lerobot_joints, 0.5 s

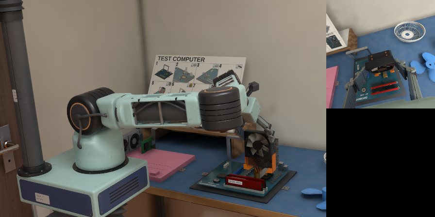R joints 93 84 88 123 69 -51 40, 545 -215 165, 65 0 -76, 0 -100 1, 91. Torso joints 394. Base. Camera -940 -894 726, 79 55 -27, 55 -83 -8
{"j1.pos": 92.9, "j2.pos": 84.3, "j3.pos": 87.7, "j4.pos": 123.4, "j5.pos": 68.7, "j6.pos": -51.4, "j7.pos": 39.5, "grip.pos": 66, "t1.pos": 393.9, "forward.pos": 0.0, "left.pos": 0.0, "turn_left.pos": 0.0}

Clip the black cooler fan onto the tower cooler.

{"j1.pos": 92.6, "j2.pos": 86.9, "j3.pos": 84.9, "j4.pos": 123.2, "j5.pos": 64.4, "j6.pos": -50.5, "j7.pos": 40.6, "grip.pos": 60, "t1.pos": 392.1, "forward.pos": 0.0, "left.pos": 0.0, "turn_left.pos": 0.0}
